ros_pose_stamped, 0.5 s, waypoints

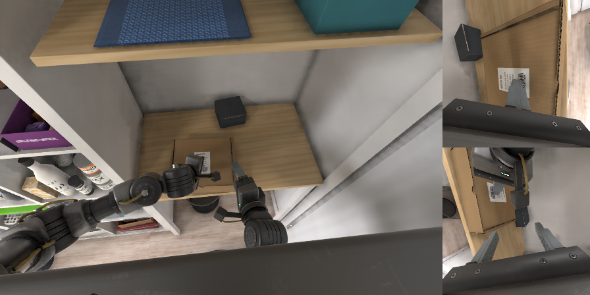R 395 -79 184, 90 16 -41, 40 7 91, 77. L 486 31 87, 57 -24 -78, -72 30 -62, 0. Base. Head -6 57. Camera 139 -8 768, 53 -5 -85, -10 -99 0
right_pose: {position: {x: 0.3947, y: -0.0789, z: 0.1837}, orientation: {x: 0.539, y: 0.643, z: 0.418, w: 0.348}}
right_gripper: {position: 0.0766}
left_pose: {position: {x: 0.4865, y: 0.0311, z: 0.0867}, orientation: {x: -0.522, y: 0.786, z: -0.276, w: 0.182}}
left_gripper: {position: 0.0000}
base: {forward: 0.0000, left: 0.0000, turn_left: 0.000}
head: {pan: -0.100, tilt: 1.000}

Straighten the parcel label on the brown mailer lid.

right_pose: {position: {x: 0.3944, y: -0.0793, z: 0.1827}, orientation: {x: 0.539, y: 0.641, z: 0.420, w: 0.350}}
left_pose: {position: {x: 0.4865, y: 0.0311, z: 0.0807}, orientation: {x: -0.522, y: 0.784, z: -0.278, w: 0.188}}
base: {forward: 0.0002, left: 0.0000, turn_left: 0.000}
head: {pan: -0.103, tilt: 1.001}
